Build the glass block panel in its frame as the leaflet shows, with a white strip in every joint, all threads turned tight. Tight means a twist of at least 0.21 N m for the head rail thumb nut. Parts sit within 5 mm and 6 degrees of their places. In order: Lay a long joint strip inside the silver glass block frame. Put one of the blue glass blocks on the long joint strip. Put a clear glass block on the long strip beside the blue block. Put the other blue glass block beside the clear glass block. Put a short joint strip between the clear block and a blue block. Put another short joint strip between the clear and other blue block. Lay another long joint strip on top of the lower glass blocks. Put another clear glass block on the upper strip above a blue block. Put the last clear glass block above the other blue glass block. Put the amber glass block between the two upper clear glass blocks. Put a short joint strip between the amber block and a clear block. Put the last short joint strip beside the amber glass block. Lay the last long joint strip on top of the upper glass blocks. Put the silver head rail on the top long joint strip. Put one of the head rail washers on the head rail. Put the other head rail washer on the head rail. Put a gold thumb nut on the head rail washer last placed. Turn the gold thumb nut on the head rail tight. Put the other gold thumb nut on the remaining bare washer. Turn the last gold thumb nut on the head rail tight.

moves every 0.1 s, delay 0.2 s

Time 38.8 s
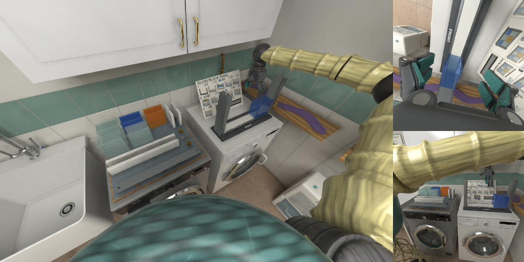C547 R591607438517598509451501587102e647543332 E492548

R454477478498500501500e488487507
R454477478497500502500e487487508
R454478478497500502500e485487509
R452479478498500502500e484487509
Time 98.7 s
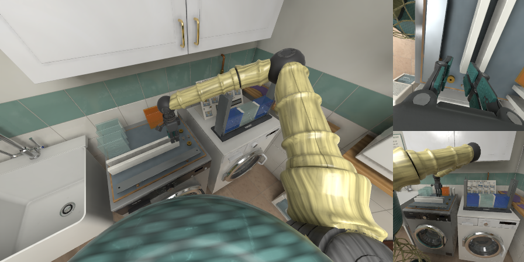C547 R464647375500600500453500588036e576545370 E492548

R490501501e491503502
hold
hold
R500500500500499500500
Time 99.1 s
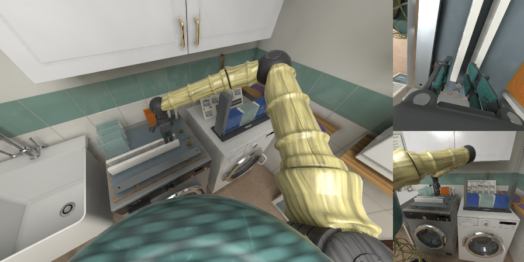C547 R459648376500600500452500587036e571547371 E492548

hold
hold
R500500499
hold
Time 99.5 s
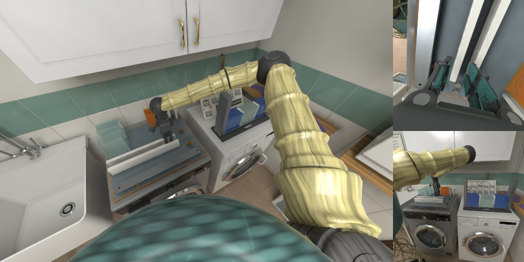C547 R459648376500600500451500587036e571547371 E492548

R501500500
R501500500
hold
hold
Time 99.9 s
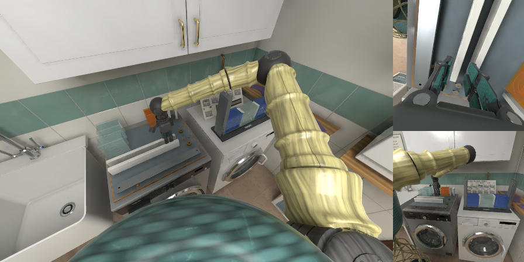C547 R459648376500600500451500587036e571547371 E492548

hold
R489502494
R477503487e478502502
R465505480e466505503
R457505476e457505502
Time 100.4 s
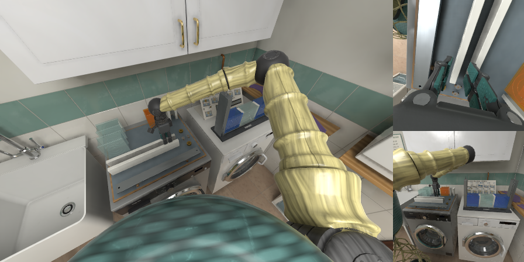C547 R454649373500600500451500587036e566547372 E492548

R455505475e454506501
R456506475e455506499
R464509480500501501500e462507498
R473515484e472512499
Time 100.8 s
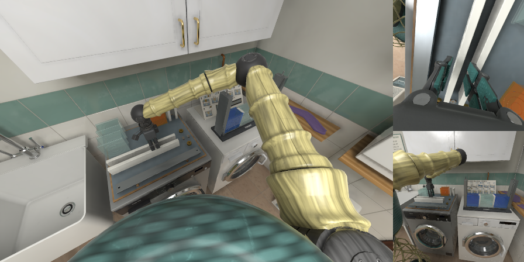C547 R435651363500600500451500587036e547549372 E492548

R484521491e481515500
R492526495e486515500
R497525498e494516501
R499520500e497513501
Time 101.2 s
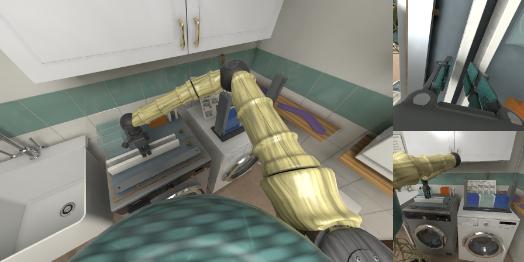C547 R427660358500600500452500587036e537555372 E492548

R501511500e498506500
R501504499e499503500
hold
R500499500500500500476
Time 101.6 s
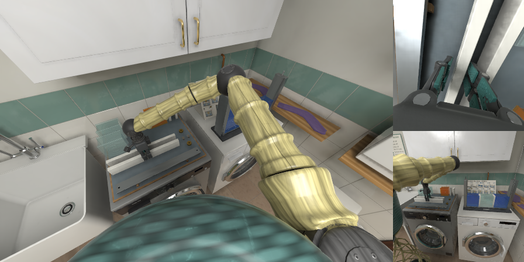C547 R427665358500600500452500587036e536558372 E492548

hold
hold
hold
hold
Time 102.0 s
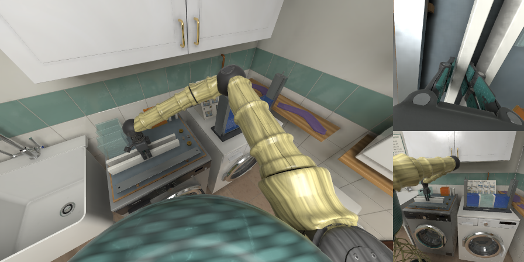C547 R427666358500600500452500587019e536559373 E492548

hold
hold
hold
R499499500
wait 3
R501492500
R503484500
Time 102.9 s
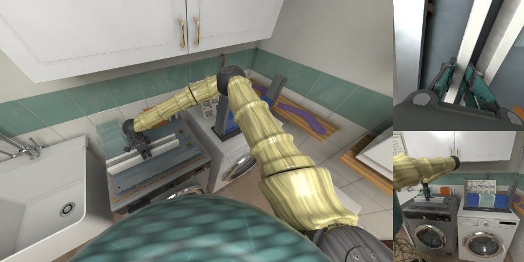C547 R427666359500600500452500587019e536559373 E492548

R509477500501500501500e512485500
R518475500502500501500e523484501
R532475501503500501500e536479501
R544478501503499502500e546478500
